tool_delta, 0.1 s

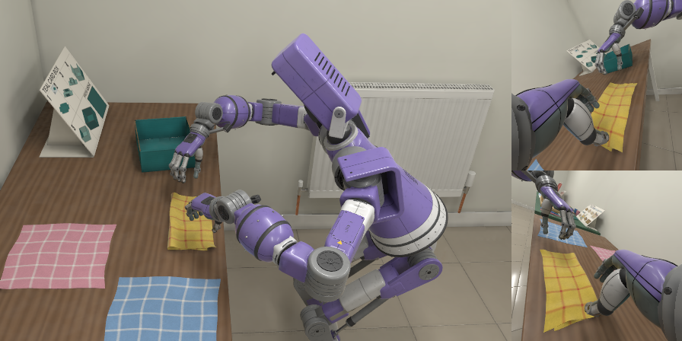R -158 957 1447, -3 95 -30, -56 -27 -79, 52, tips 15 13 124, 21 80 125, 4 81 125, -13 81 122. L -83 957 1223, -8 95 29, 69 26 -67, 52, tips 15 -13 124, 21 -80 125, 4 -81 125, -13 -81 122. Base. Camera 1051, 3 54 84, 100 -6 0

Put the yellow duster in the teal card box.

R497513502509501487499t500500500i500500500m500500500r500500500 L504490503491500513499t500500500i500500500r500500500 B500500500
